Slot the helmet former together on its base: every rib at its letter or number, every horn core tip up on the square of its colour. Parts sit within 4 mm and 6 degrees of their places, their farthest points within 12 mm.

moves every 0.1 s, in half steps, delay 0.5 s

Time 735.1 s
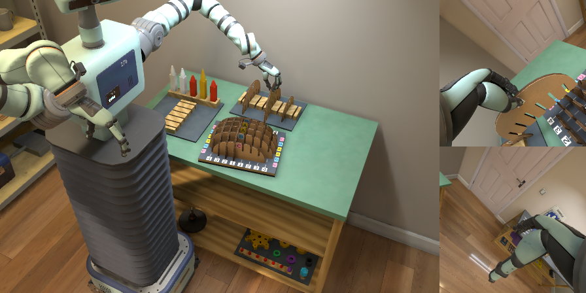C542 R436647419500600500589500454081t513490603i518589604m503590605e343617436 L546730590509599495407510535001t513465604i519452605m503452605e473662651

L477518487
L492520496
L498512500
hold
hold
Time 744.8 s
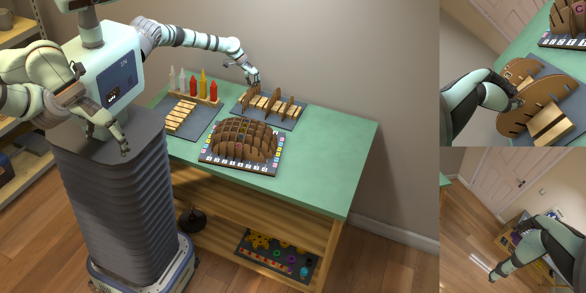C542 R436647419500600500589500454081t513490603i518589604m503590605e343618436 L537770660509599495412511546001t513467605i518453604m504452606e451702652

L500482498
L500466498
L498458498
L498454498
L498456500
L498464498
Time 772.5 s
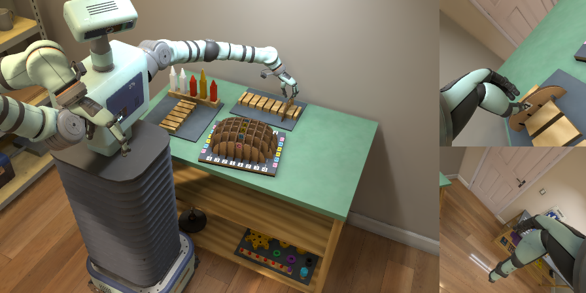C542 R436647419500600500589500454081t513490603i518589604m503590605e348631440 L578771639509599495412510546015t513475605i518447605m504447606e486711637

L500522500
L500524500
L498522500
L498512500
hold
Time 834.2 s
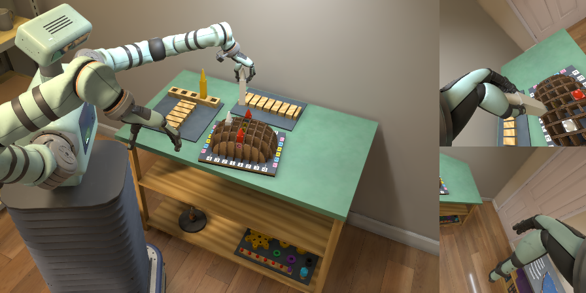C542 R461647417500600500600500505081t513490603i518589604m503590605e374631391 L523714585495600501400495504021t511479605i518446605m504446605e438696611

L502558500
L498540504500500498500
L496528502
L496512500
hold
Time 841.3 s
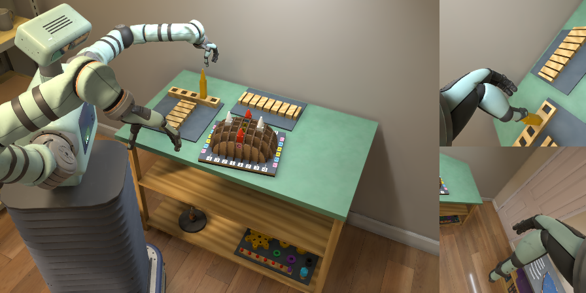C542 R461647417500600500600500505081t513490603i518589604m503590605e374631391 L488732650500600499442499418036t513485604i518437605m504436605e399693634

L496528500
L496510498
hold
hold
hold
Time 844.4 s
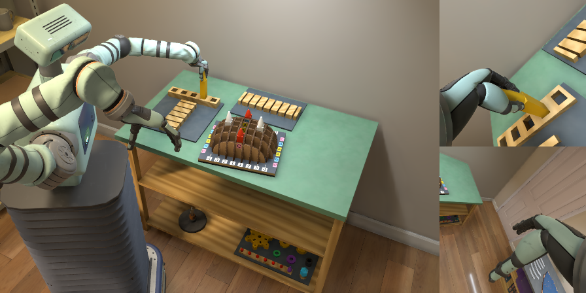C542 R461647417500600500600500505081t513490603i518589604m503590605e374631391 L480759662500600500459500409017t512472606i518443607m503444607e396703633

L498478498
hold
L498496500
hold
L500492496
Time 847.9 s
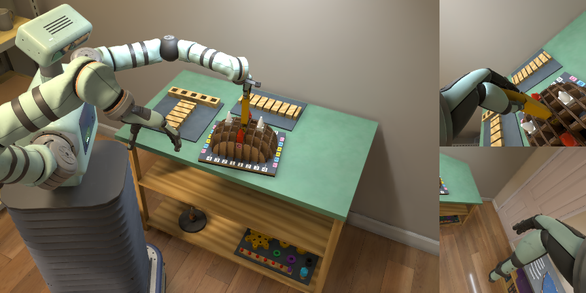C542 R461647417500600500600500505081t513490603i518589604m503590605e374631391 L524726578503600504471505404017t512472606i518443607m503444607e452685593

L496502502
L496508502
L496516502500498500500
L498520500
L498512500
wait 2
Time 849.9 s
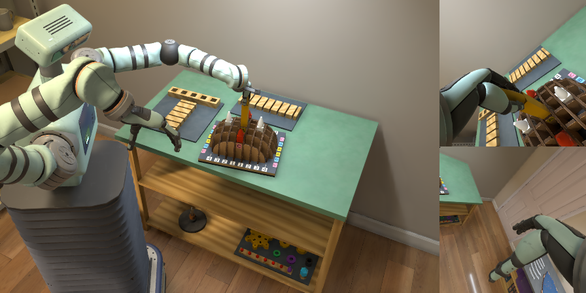C542 R461647416500600500600500505081t513490603i518589604m503590605e374631391 L523736578502600504471505404017t512472606i518443607m503444607e452689593

L498522502
hold
hold
hold
L500498506t501498499i500505499m500506498
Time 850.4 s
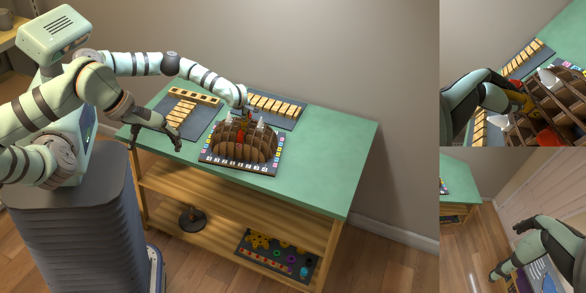C542 R461647417500600500600500505081t513490603i518589604m503590605e374631391 L524756578502600504472505404017t512472606i518443607m503444607e451700590

L500496508t500499500i500502500m500502500
L500496506t500500499i500499500m500499500
Lt500499500i500497500m500497500
Lt500500499i500497500m500497500
Lt500501500i500496500m500497500
Lt500505499i500496499m500495499
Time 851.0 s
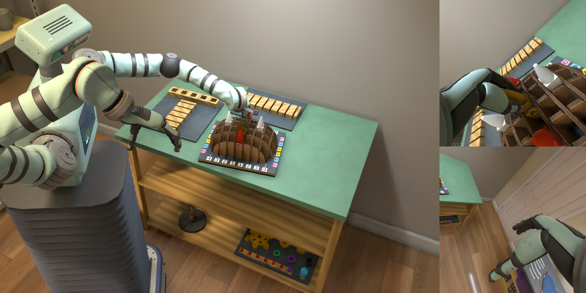C542 R461647416500600500600500505081t513490603i518589604m503590605e374631391 L524757578503600504472505404018t512474606i518443607m503444607e451701590

Lt501510499i499494499m500492499
L498494502t501511499i499495499m500493499
L496472502t501506499i499498499m500497499
L496444500i500500499m500501499
L498422500t500499500
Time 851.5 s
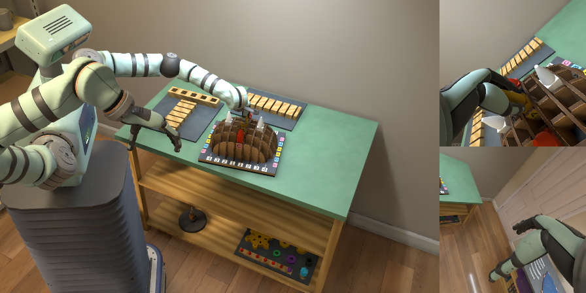C542 R461647416500600500600500505081t513490603i518589604m503590605e374631391 L524756579503600504471505404024t512477606i518440607m503441607e451701590

L496412502
L486414499
L474422496i500501500
L454444495
L438464494
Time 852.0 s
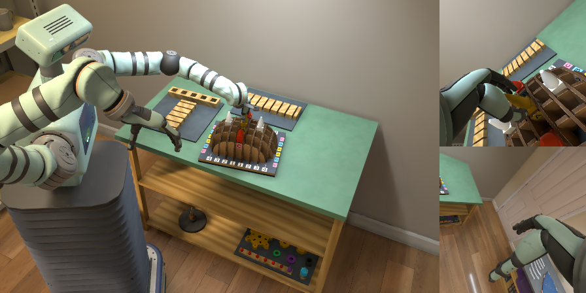C542 R461647417500600500600500505081t513490603i518589604m503590605e374631391 L524749579503600504472505404038t513486604i518436605m503435605e451696592

L442478495e482462531
L454488495e487462519
L472496498e491476511
hold
hold
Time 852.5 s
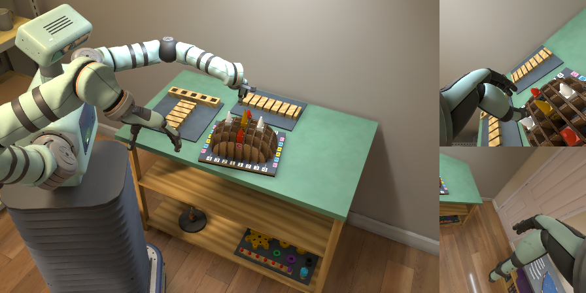C542 R461647416500600500600500505081t513490603i518589604m503590605e374631391 L517730578503600504471505404037t513485605i518436605m503436605e448685600

hold
hold
hold
hold
hold
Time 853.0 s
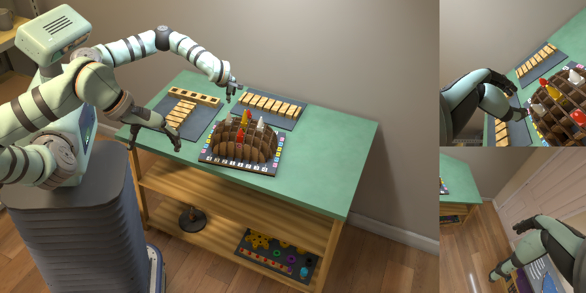C542 R461647417500600500600500505081t513490603i518589604m503590605e374632391 L509728577503600504471505404037t513485605i518436605m503436605e446680603

hold
hold
hold
hold
hold
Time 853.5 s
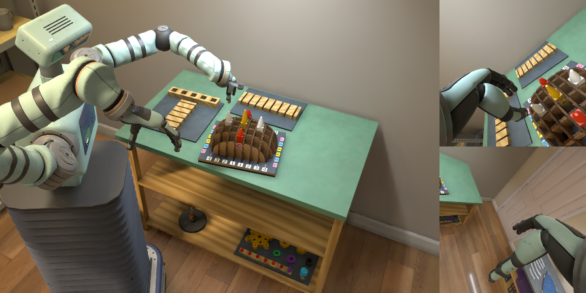C542 R461647417500600500600500505081t513490603i518589604m503590605e374632391 L509728577503600504471505404037t513485605i518436605m503436605e446680603

hold
hold
hold
hold
hold
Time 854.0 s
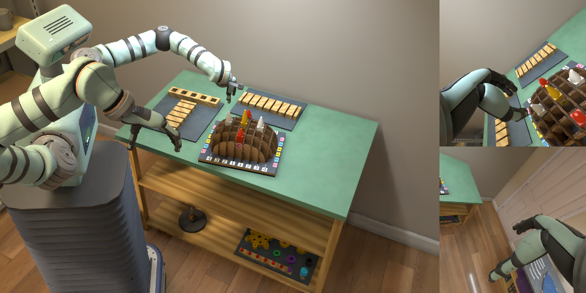C542 R461647417500600500600500505081t513490603i518589604m503590605e374632391 L509728577503600504471505404037t513485605i518436605m503436605e446680603

hold
hold
hold
hold
hold
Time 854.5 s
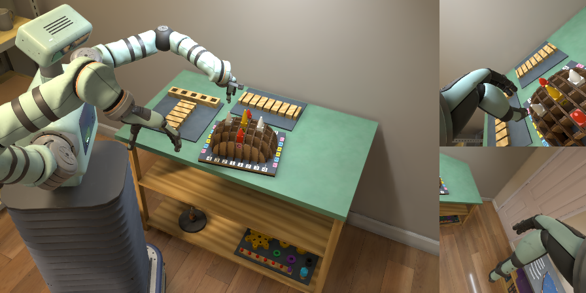C542 R461647417500600500600500505081t513490603i518589604m503590605e374632391 L509728577503600504471505404037t513485605i518436605m503436605e446680603

done
